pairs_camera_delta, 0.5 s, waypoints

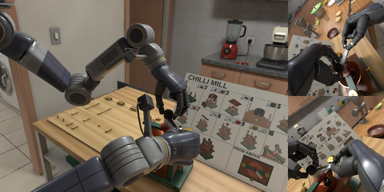R 95 98 558, 7 -3 100, 100 6 -7, 0, tips 16 39 124, 16 56 125, 7 45 62, -10 43 56, -22 42 51. L 74 48 619, -3 92 40, -86 -23 46, 27, tips 15 -25 124, 24 -67 125, 6 -67 124, -10 -42 58, -21 -41 53. Base. Camera 1392, 3 -92 -40

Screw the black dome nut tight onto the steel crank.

R: position x=+0 y=+3 z=+4 rotation rx=-0.3 ry=-0.1 rz=+0.1 thumb thumb_x=-5 thumb_y=+17 thumb_z=-7 index index_x=+4 index_y=-21 index_z=-10 middle middle_x=+0 middle_y=+0 middle_z=+0 ring ring_x=+0 ring_y=+0 ring_z=+0 little little_x=+0 little_y=+0 little_z=+0 | L: position x=+0 y=+1 z=+0 rotation rx=+2.2 ry=-53.2 rz=-22.8 grip=+1 thumb thumb_x=+0 thumb_y=+0 thumb_z=+0 index index_x=+0 index_y=-1 index_z=+0 middle middle_x=+0 middle_y=-1 middle_z=+1 ring ring_x=+0 ring_y=+0 ring_z=+4 little little_x=+0 little_y=+0 little_z=+4 | base forward=+0 left=+0 turn_left=+0.0
